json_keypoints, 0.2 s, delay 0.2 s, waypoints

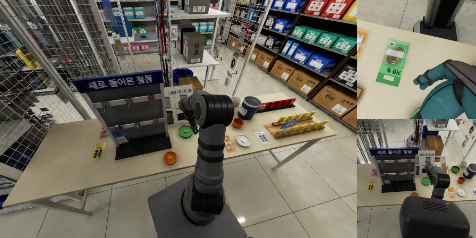R 408 -229 153, 31 -65 -69, -65 39 -65, 69, tips 12 -1 105, 17 80 107, 4 80 105. Base. Camera 9 123 764, 61 -32 -73, -46 -89 0
{"arm": {"points": [371.3, -150.7, 236.2, 436.9, -246.5, 182.3, 379.0, -212.2, 124.2], "thumb": [12.5, -1.4, 104.8], "index": [17.3, 79.7, 106.9], "middle": [3.8, 80.4, 105.4]}, "base": [0.0, 0.0, 0.000]}

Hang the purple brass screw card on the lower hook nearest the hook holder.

{"arm": {"points": [371.6, -150.7, 236.3, 437.3, -246.4, 182.3, 379.0, -211.8, 124.1], "thumb": [12.7, -1.1, 104.7], "index": [17.3, 83.0, 105.9], "middle": [3.8, 80.6, 105.4]}, "base": [68.4, -88.0, -0.002]}
